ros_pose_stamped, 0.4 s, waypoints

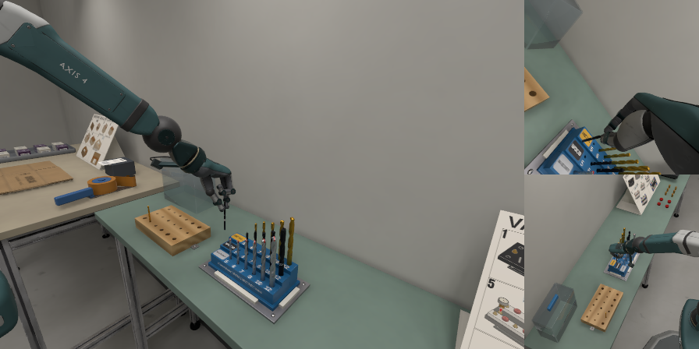R 509 -271 167, 1 -26 -96, 97 -24 7, 0, tips 15 39 125, 16 55 126, 6 44 67. Base. Camera 15 -613 460, 85 40 -33, 43 -90 2
pose: {position: {x: 0.5091, y: -0.2705, z: 0.1672}, orientation: {x: 0.784, y: 0.607, z: -0.079, w: 0.107}}
gripper: {position: 0.0000}
thumb: {thumb_x: 0.0150, thumb_y: 0.0395, thumb_z: 0.1246}
index: {index_x: 0.0162, index_y: 0.0548, index_z: 0.1257}
middle: {middle_x: 0.0062, middle_y: 0.0437, middle_z: 0.0673}
base: {forward: 0.0000, left: 0.0000, turn_left: 0.000}

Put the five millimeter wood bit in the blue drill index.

pose: {position: {x: 0.4998, y: -0.3226, z: 0.1449}, orientation: {x: 0.807, y: 0.575, z: -0.086, w: 0.107}}
thumb: {thumb_x: 0.0159, thumb_y: 0.0452, thumb_z: 0.1227}
index: {index_x: 0.0172, index_y: 0.0494, index_z: 0.1235}
middle: {middle_x: 0.0062, middle_y: 0.0437, middle_z: 0.0676}
base: {forward: 0.0002, left: 0.0000, turn_left: 0.000}
